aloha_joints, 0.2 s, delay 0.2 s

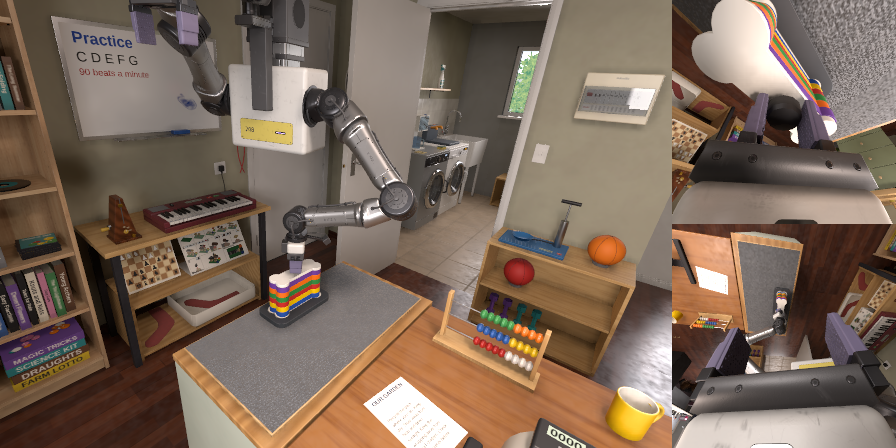R joints 124 -19 -108 21 -50 110 -138, 569 100 818, 0 0 -100, 0 -100 0, 94. L joints 30 50 -92 126 29 -77 -162, 219 194 174, 0 0 -100, 91 41 0, 38. Torso joints 719. Base. Camera 1116 670 763, -86 -33 -39, -38 92 6
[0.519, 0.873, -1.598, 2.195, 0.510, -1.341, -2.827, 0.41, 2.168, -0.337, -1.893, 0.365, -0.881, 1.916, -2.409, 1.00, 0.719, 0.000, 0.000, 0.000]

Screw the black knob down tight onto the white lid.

[0.515, 0.871, -1.595, 2.196, 0.501, -1.348, -2.814, 0.57, 2.168, -0.337, -1.893, 0.365, -0.881, 1.916, -2.409, 1.00, 0.719, 0.000, 0.000, 0.000]
